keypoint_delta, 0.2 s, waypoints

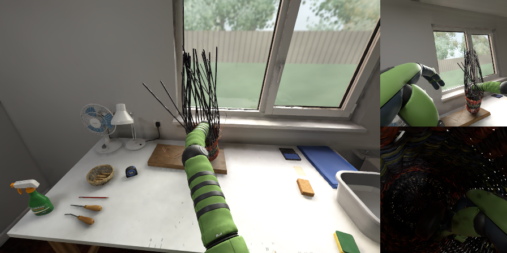R 77 727 912, -48 86 17, 87 49 -6, 0, tips 20 41 146, 16 55 143, 7 37 66. L -560 280 343, 64 68 35, -24 61 -75, 118, tips 15 27 141, 23 -110 144, 6 -110 144. Head -40 29. Camera 839, 0 49 87, 100 0 0

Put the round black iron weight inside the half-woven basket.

R508504504499501497499501497t495520495i504466479m500499500 L499501499
